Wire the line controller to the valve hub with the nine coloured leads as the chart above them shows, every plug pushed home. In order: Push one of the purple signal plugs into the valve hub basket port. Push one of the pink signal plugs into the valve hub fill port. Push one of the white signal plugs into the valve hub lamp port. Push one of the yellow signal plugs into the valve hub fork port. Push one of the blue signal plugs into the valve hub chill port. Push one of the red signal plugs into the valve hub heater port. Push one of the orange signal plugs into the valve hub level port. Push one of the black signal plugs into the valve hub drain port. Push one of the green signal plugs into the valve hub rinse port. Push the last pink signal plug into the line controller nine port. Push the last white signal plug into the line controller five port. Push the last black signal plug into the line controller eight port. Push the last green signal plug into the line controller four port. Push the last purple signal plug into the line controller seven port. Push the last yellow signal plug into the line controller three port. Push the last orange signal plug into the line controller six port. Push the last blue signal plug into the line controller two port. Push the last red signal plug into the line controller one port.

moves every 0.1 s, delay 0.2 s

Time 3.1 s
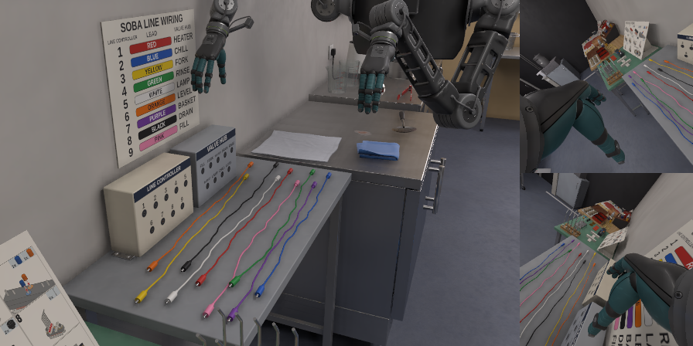C523 R464573595499600500462500408096t515488623i521606624m504606625r487607622e503460672 L564574548500600500538500593096t515512623i521394624m504394625r487393622e635590585

hold
R500497500 L500497500
R500490500e500491500 L500490500e500491500
R500481500e500482500 L500481500e500481500
R499474500e501475500 L500474500e499475500
R500473500e503475500 L500473500e498475499
R500475500e502476500 L500475500e498476499
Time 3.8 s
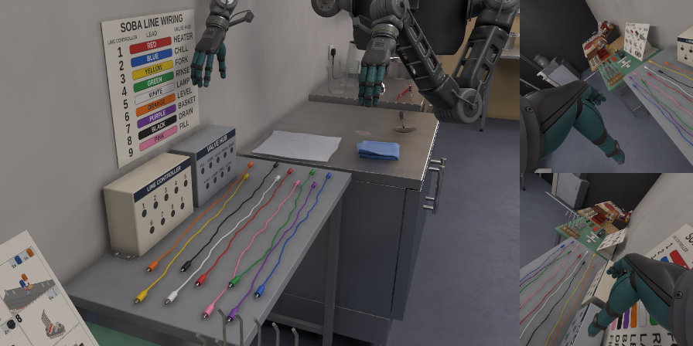C523 R464567595499600500462499408096t515488623i521606624m504606625r487607622e503456672 L564569548500600500538500593096t515512623i521394624m504394625r487393622e634587585

R500479500e499479500 L500480500e501478500
R500487500e495484499 L500488500e504483502
L500495500
hold
hold
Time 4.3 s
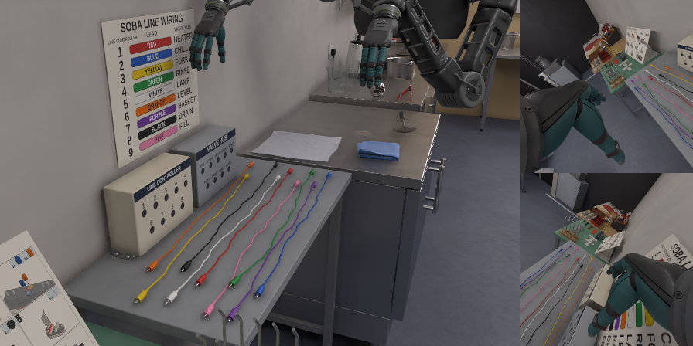C523 R464557595499600500462500408096t515488623i521606624m504606625r487607622e503445672 L564559548500600500538500593096t515512623i521394624m504394625r487393622e634575585

hold
hold
hold
Ri499500500m500495500r500499500
Ri497500500m500471496r500482501
Ri495500500m501447477r501452490
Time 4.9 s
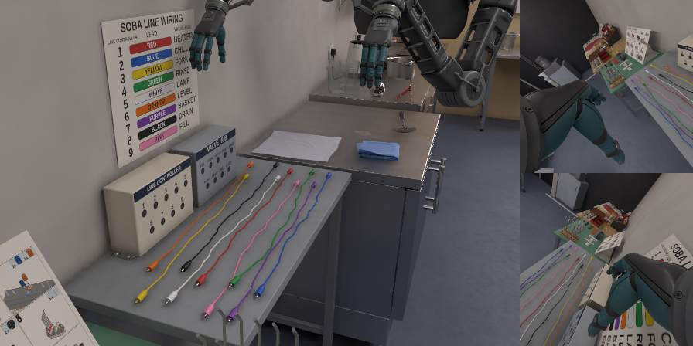C523 R464557595499600500462500408096t515488623i521606624m504606625r487607622e503444672 L564559548500600500538500593096t515512623i521394624m504394625r487393622e635575585

Rm502448460r502438461
Ri497500500m502470456r502457449
Rm501490472
Rm500499489r501498481
Rm500499497r500500493
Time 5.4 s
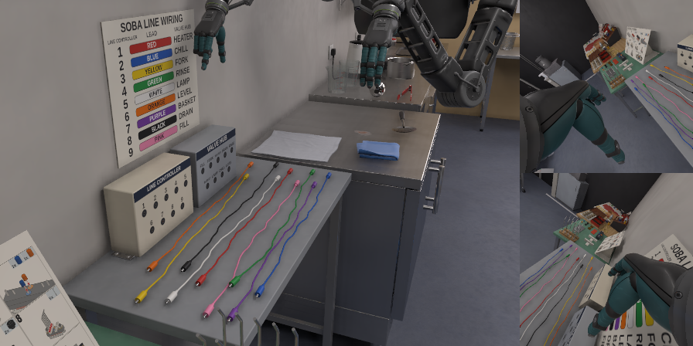C523 R464557595499600500462500408072t515488623i516604624m506546587r489542586e503444672 L564559548500600500538500593096t515512623i521394624m504394625r487393622e635575585

Rr500500496
Li499500500m500505500r500501500
Li497500500m500529496r500518501
Li496500500m501553477r501548490
Li495500500m502552460r502562461
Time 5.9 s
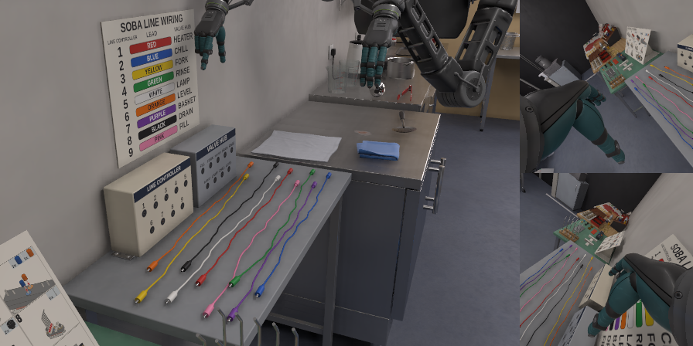C523 R464557595499600500462500408072t515488623i515605624m506544575r490540567e503444672 L564559548500600500538500593096t515512623i521394624m504398625r487394622e635575585

Lm502530456r502543450
Lm501510472r502516458
Lm500501489r501502480
Lm500501497
hold
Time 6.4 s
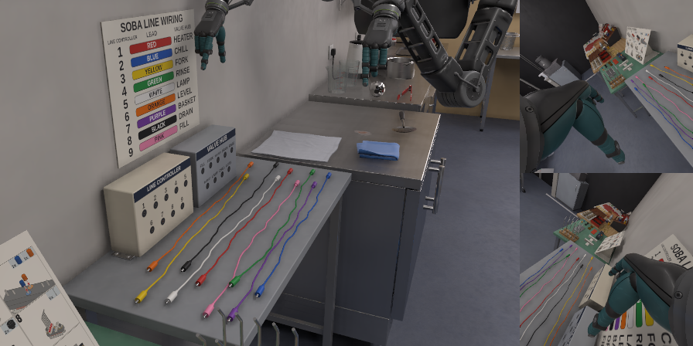C523 R464557595499600500462500408072t515488623i515605624m506543575r490540566e503444672 L564559548500600500538500593072t515512623i515395624m506456576r490459570e635575585

hold
Rt500503501i500494501 L507508499501500500500t500497501i500506501e512503496
Rt500512501i500484500 L516518498502500499500t500488501i500517498e526507491
Ri500484497 L527529497503500498500i500516497e542510488
Rt500511500i500487490 L533534498504500499500t500489500i500515489e551510489
Rt500509496i501487484 L537536500504500499500t500491496i501513485e560507487
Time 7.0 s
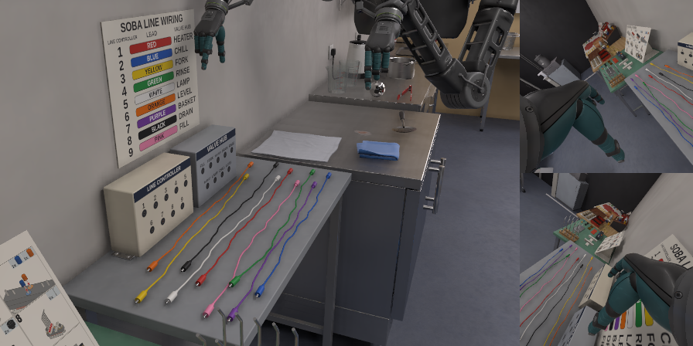C523 R464557595499600500462499408068t515489624i515601625m506543575r490540566e503444672 L565561548500600501538499593068t515511624i515399625m506457575r490460566e639576584

Rt500511489i501489487 L539536502504500498500t500489489i501511488e560505492
Rt500512483i501490493 L540534504504500498500t500488483i501509494e555506504
Rt501510486i501491498 L540533506504500499500t500490486i501509499
Rt501511492i501488500 L542531508504501499500t501489492i502512500
Rt501511498i501489500 L543529510504501498500t501489498i501510500
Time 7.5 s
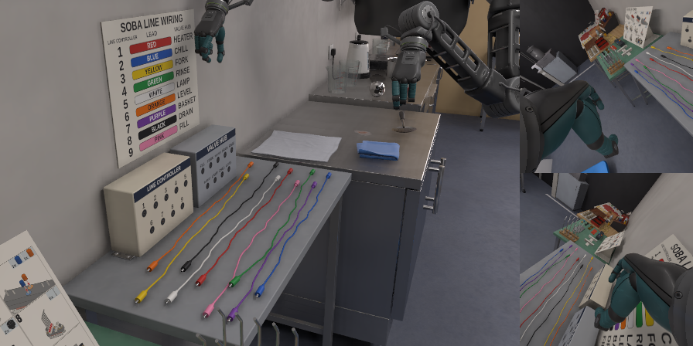C523 R464557595499600500462499408032t516512614i516575608m506543575r490540566e503444672 L585580548503600507538492592032t516488614i516426608m506457575r490460566e667580580

Rt501511499i501495500 L543526512504500498500t502489500i501505500
Rt501508500i501497500 L542525514504500498500t501492500i500503500
Rt501505500 L540521514504500498500t501494500
Rt499498500i500496499m500500499r500500499 L535517513504500498500t499503499i500504499m500500499r500500499
Rt500504497i501491495m500500497r500500497 L526512511504500499500t500496497i502510495m500500497r500500497
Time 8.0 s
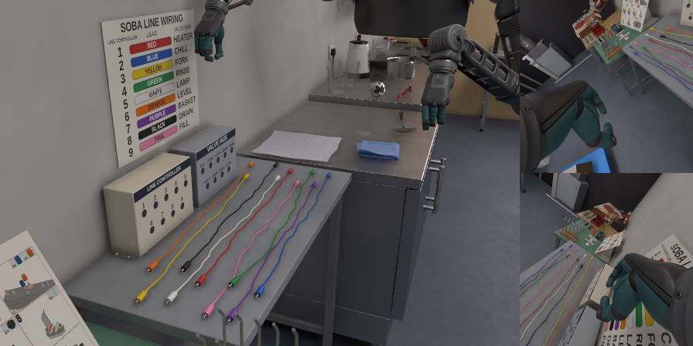C523 R464557595499600500462500408010t517528606i518563608m506543574r490540566e503444672 L606594553506599514538485591010t517472607i518438608m506457574r490460566e693581592

Rt500503500i499500500m500501500r501500500 L518509508503500499500t500498500i500500499m500499500r500499500
Rm500500501r500500501 L509504504i499497501m500500501r500500501
Rt500501501i499505502 L503502501t500499501m500500502
hold
Li500499500
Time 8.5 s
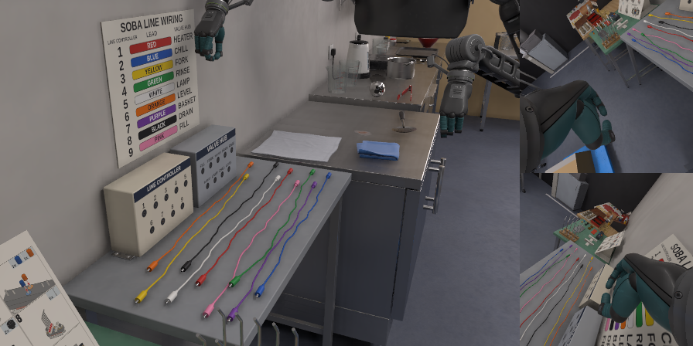C523 R464557595499600500462500408004t517532606i518559607m506544574r490540566e503444672 L619600558508598519538479590004t517468606i518441607m506456574r490460566e706577599

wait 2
R500501500
R500503500499500500500
R499506499498501500500
R499509499497501501500
R499511499497501501500
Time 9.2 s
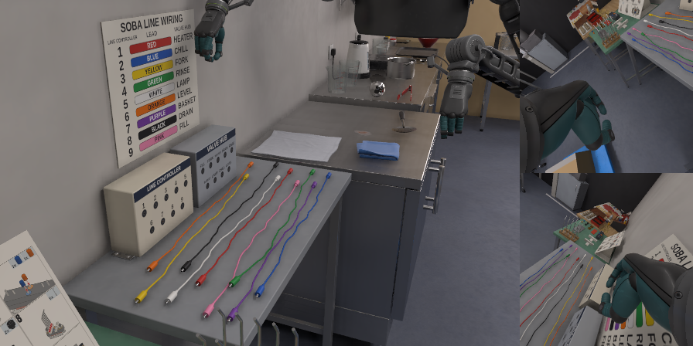C523 R464558595499600499462499408005t517533606i518561608m506543574r490540566e502445672 L619600558508598519538479590005t517467606i518439608m506457574r490460566e706577599

R500514500496502501500
R501516499496502501500
R502519499495502502500
R503521498495503502500e479528517
R505523498495504501500e478532518
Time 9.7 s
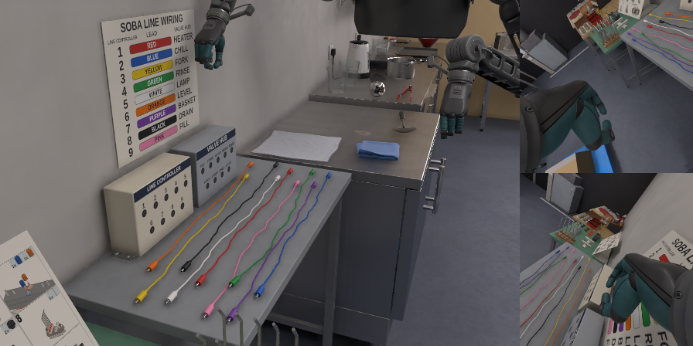C523 R464564594498600494459493409005t517533606i518561608m506543574r490540566e495451677 L619600558508598519538479590005t517467606i518439608m506457574r490460566e706577599

R508525498496504501500e478535517
R510526498497504502500e479539516
R513528498498504501500e480543516
R516529497498505501500e482546514
R499500500500500500500
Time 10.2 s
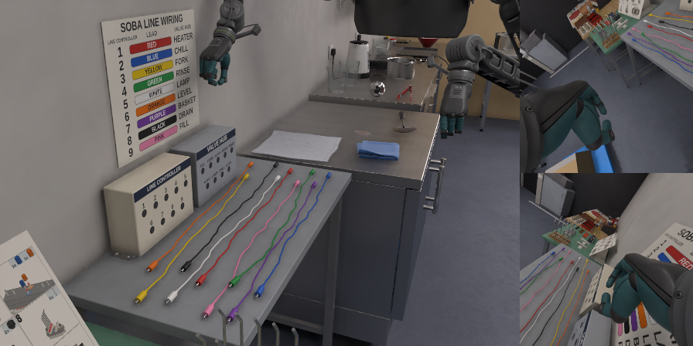C523 R467575593494599486454485412005t517533606i518561608m506543574r490540566e485468685 L619600558508598519538479590005t517467606i518439608m506457574r490460566e706577599

hold
hold
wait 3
R502497500500498500500
R512491497501491500500
R530483494502481500500
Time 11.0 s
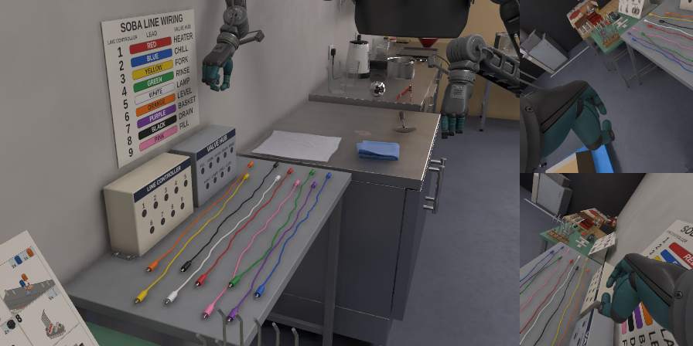C523 R468578593493599486453485413005t517533606i518561608m506543574r490540566e483471686 L619600558508598519538479590005t517467606i518439608m506457574r490460566e706577599

R550478493504472500500
R564477498506465500500
R568479506508462499500
R565483514508464499500
R552489517508471498500
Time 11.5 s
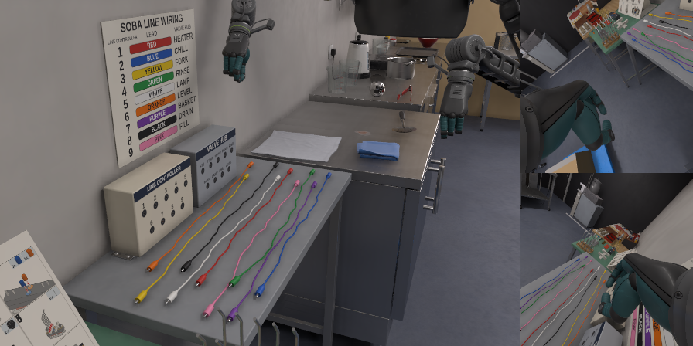C523 R486570591497599490486490401005t517533606i518561608m506543574r490540566e489460683 L619600558508598519538479590005t517467606i518439608m506457574r490460566e706577599

R534494513505481498500
R515497507503491499500
R504499502
hold
R499500500500500499500
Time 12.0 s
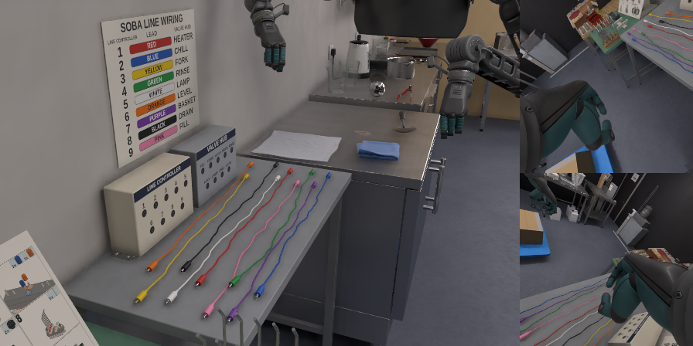C523 R508565597501600500528500404005t517533606i518561608m506543574r490540566e498449678 L619600558508598519538479590005t517467606i518439608m506457574r490460566e706577599

R500500500
B500500499
B500500494
B501500487
B502500478
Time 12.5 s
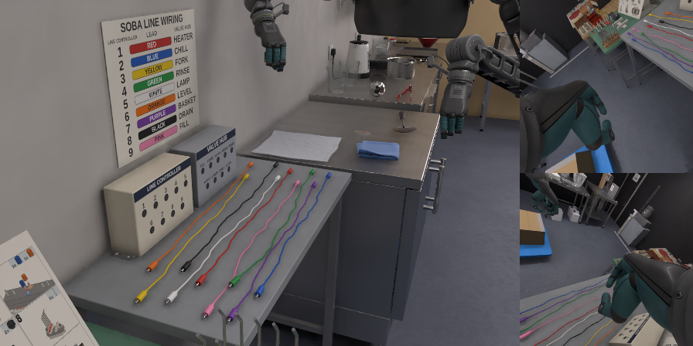C523 R508565597501600501529500404005t517533606i518561608m506543574r490540566e498449678 L619600558508598519538479590005t517467606i518439608m506457574r490460566e706577599

B502500470
B502500462
B503500455
B504500448
B504501442
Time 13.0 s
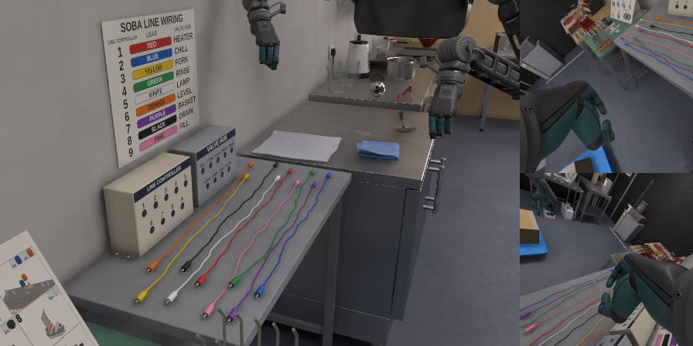C523 R504565606501600500521500402005t517533606i518561608m506543574r490540566e500449687 L611600558510598518545479587005t517467606i518439608m506457574r490460566e701577591

B505501436
B505501431
B506501426
B506502421
B506502417
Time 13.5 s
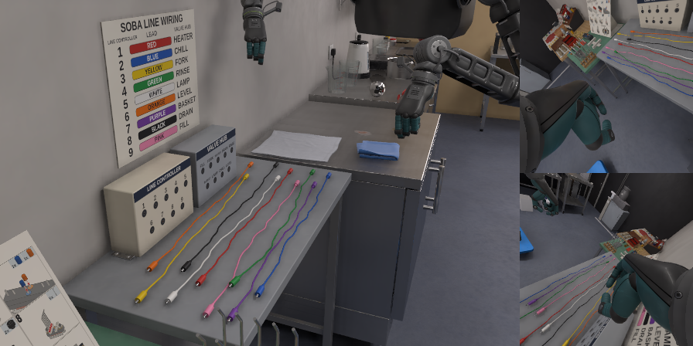C523 R496565627501600500500500400005t517533606i518561608m506543574r490540566e509449708 L591600558513598516562479575005t517467606i518439608m506457574r490460566e686577572

B506503414
B507503413
B507504411
B506504410
B506505410
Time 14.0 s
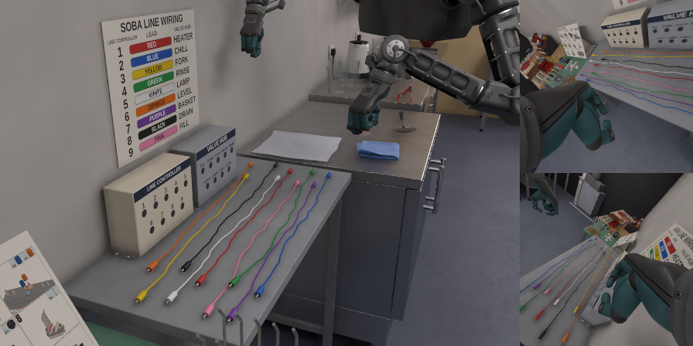C523 R494565659501600500471500404005t517533606i518561608m506543574r490540566e529449732 L564600566517598511581479554005t517467606i518439608m506457574r490460566e659577551

B506505411
B505505412
B505505414
B504505417
B504505420
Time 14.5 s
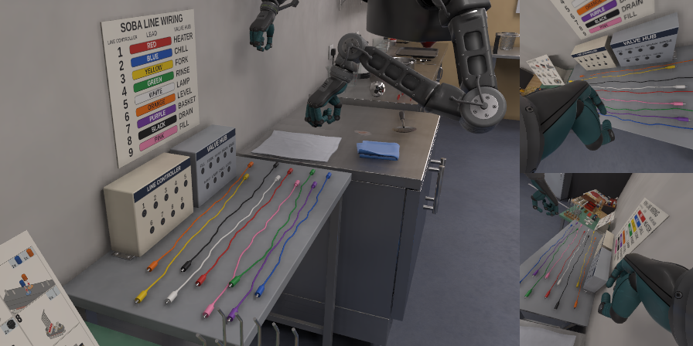C523 R502565691501600499443500418005t517533606i518561608m506543574r490540566e559449750 L540600580520598505594479526005t517467606i518439608m506457574r490460566e626577537

B503505424
B503505429
B502505435
B502504441
B501503447
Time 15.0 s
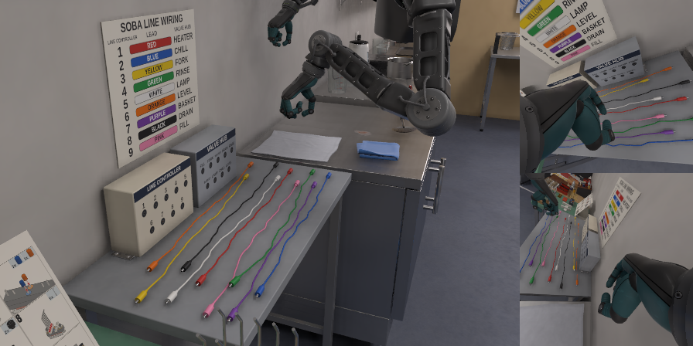C523 R519565717501600499422500437005t517533606i518561608m506543574r490540566e589449757 L525600599521598500598479499005t517467606i518439608m506457574r490460566e596577534

B501503454
B500503461
L500500500 B501502469
B501501477
B500501485
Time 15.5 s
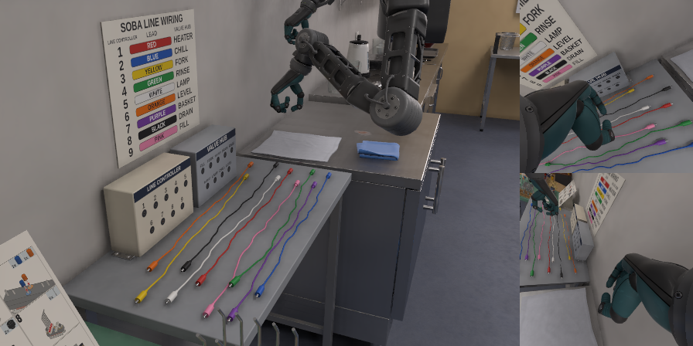C523 R533565730501600499412500452005t517533606i518561608m506543574r490540566e610449757 L519600613520598496596479482005t517467606i518439608m506457574r490460566e577577536

B499501492
hold
hold
hold
hold
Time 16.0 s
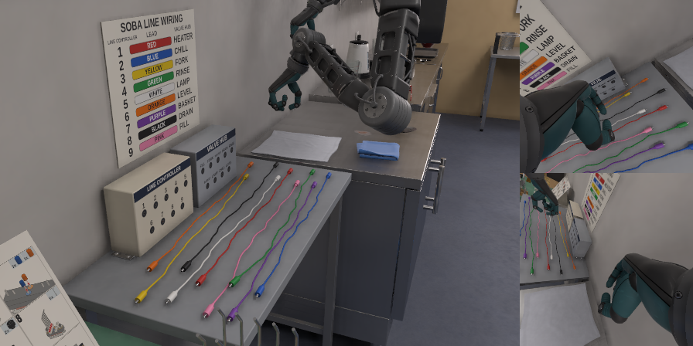C523 R538565733501600499410500456005t517533606i518561608m506543574r490540566e616449756 L517600617520598495595479477005t517467606i518439608m506457574r490460566e571577538

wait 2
R499501500
R496502500500501502500
R493503499499503504500
R491505499499504505500
R489506500499505506500
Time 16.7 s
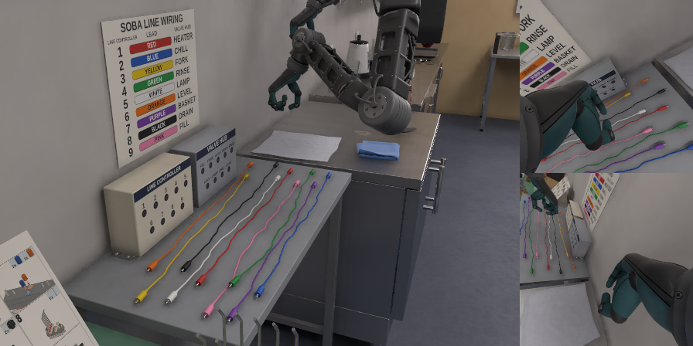C523 R537565733500600499410500457005t517533606i518561608m506543574r490540566e616450757 L517600617520598495595479477005t517467606i518439608m506457574r490460566e572577538

R487508500500507507500
R486509500500508507500
R486511500499510507500e506533523
R486512501499511506500e508540524
R488515501500512505500e510545525
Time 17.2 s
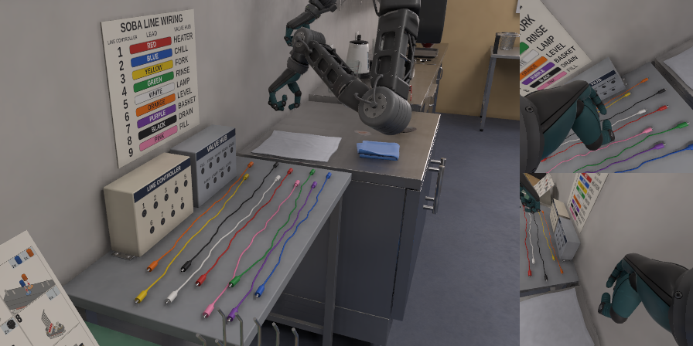C523 R531569733490599498407490466005t517533606i518561608m506543574r490540566e617460765 L517600617520598495595479477005t517467606i518439608m506457574r490460566e572577538

R490516501500513504500e508548522
R494518501500514502500e508551519
R497520500500515500500e508553516
R501522498500515497500e508555513
R504522496499514495500e507557508
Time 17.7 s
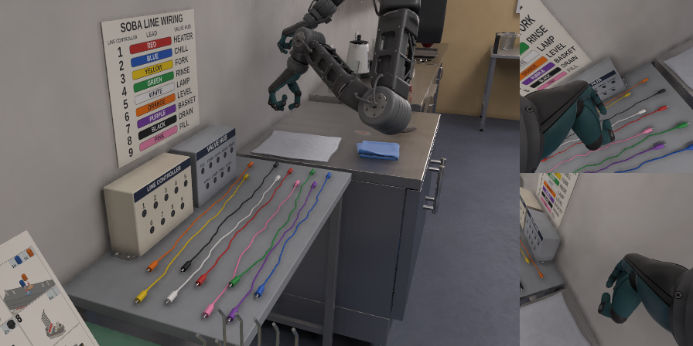C523 R525576734482598500403482487005t517533606i518561608m506543574r490540566e621482776 L517600617520598495595479477005t517467606i518439608m506457574r490460566e572577538

R508523494499512493500
R511523492499511492500
R514522489499510490500
R515520487499508489500
R516519485498507489500
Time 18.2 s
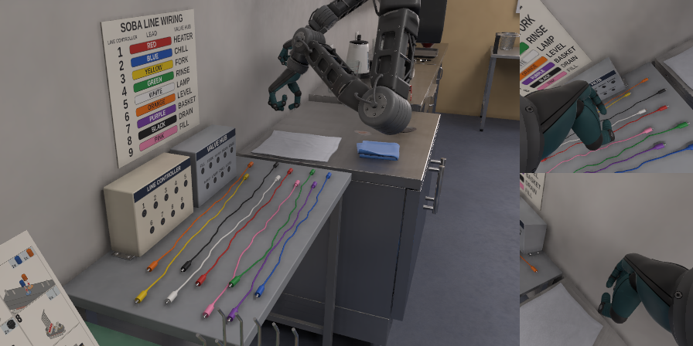C523 R528588732491600502401491510005t517533606i518561608m506543574r490540566e625509780 L517600617520598495595479477005t517467606i518439608m506457574r490460566e572577538

R516516485498505489500e504542490
R515513486498504490500e504538489
R514511486498503491500e504533489
R512509488498502492500e502526490
R510506490498501493500e502520492
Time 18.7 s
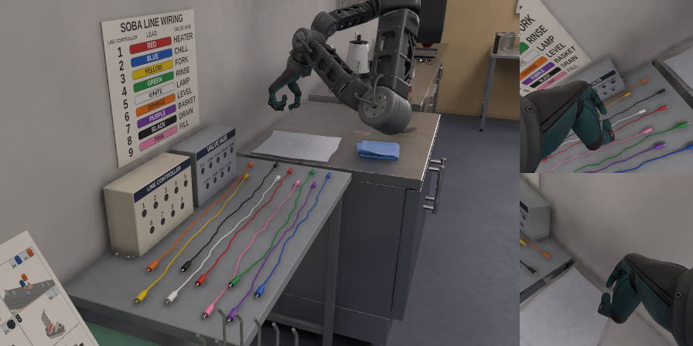C523 R537597724510599499403510521005t517533606i518561608m506543574r490540566e627532776 L517600617520598495595479477005t517467606i518439608m506457574r490460566e572577538

R507504493498500495500e501514494
R504502496499500497500
hold
R500500500
hold
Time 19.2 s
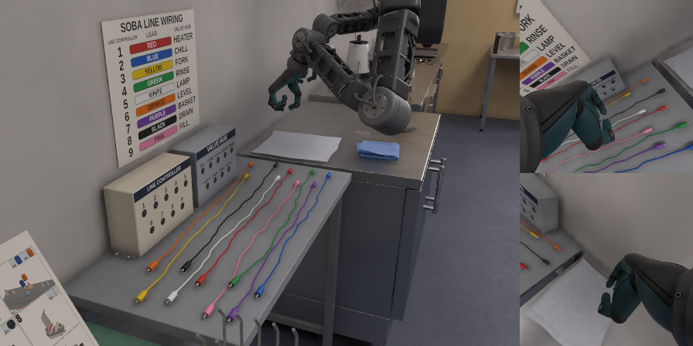C523 R542600719520598495405521522005t517533606i518561608m506543574r490540566e628541772 L517600617520598495595479477005t517467606i518439608m506457574r490460566e571577538

hold
L507512500502501501500
L515526500505501501500
L524542500507501502500
L527550501508502503500
R500500500 L528555501509502503500
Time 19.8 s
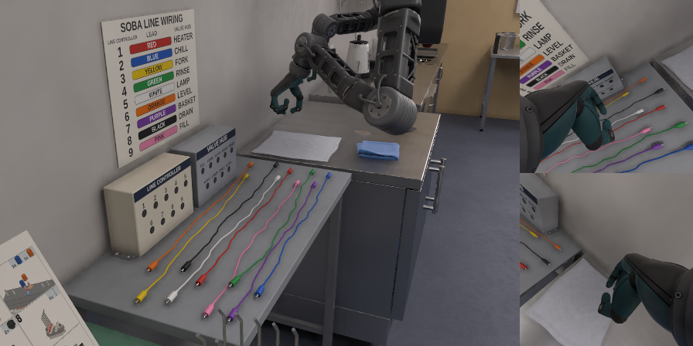C523 R542600720520598495405521523005t517533606i518561608m506543574r490540566e628542772 L520605618519598498595481476005t517467606i518439608m506457574r490460566e576576535

L527555500510502503500
L524556500510502504500
L522557500510502504500
L519554500510502503500e518495499
L514549499510502503500e513498502
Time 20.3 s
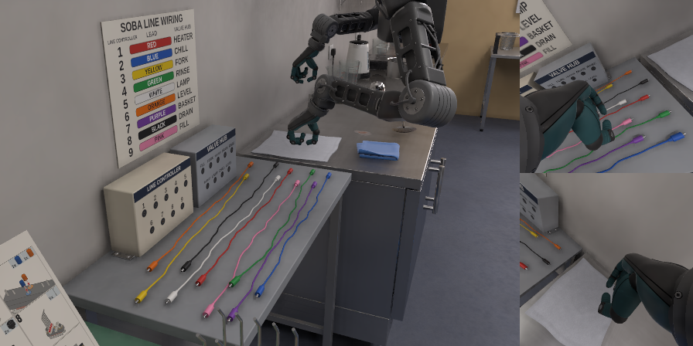C523 R542600719520598495405521523005t517533606i518561608m506543574r490540566e628542772 L533631618515598512595490470005t517467606i518439608m506457574r490460566e594569526

L508540499508502503500e509501505
L504531500506502503500
L501517500504501502500
hold
hold
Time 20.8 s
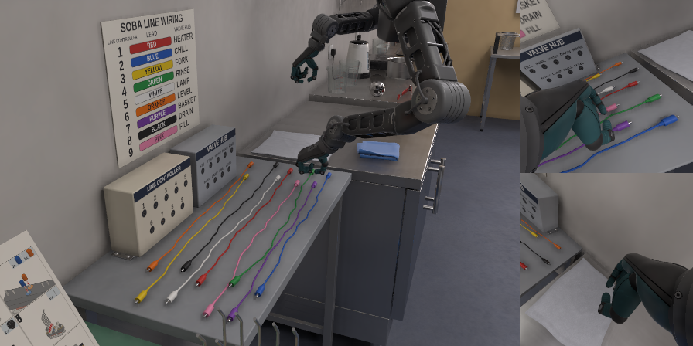C523 R542600719520598495405521523005t517533606i518561608m506543574r490540566e628541772 L539654618511596526594499465005t517467606i518439608m506457574r490460566e600569527

L500500500
hold
L502507501
L505518503
L506524504500499500500
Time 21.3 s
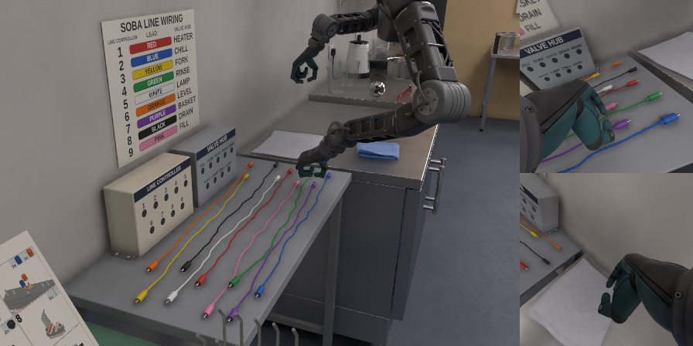C523 R542600719520598495405521523005t517533606i518561608m506543574r490540566e628541772 L539656619510596528594500465005t517467606i518439608m506457574r490460566e601569528

L504523503
L501517501
L500511500
L500506500t500495500i500505500
L500505500
